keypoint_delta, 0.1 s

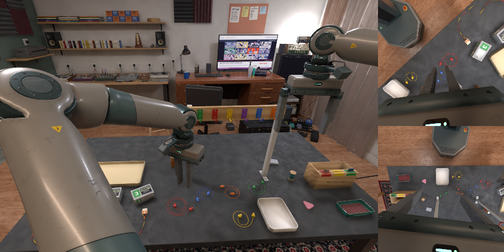R 356 287 523, 0 100 0, -99 0 11, 128. L -17 490 494, 2 100 2, -88 1 48, 28. Camera 670, 0 47 88, 100 0 0

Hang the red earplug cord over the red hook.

R501500500499501500499500500 L514562510509500513500501499
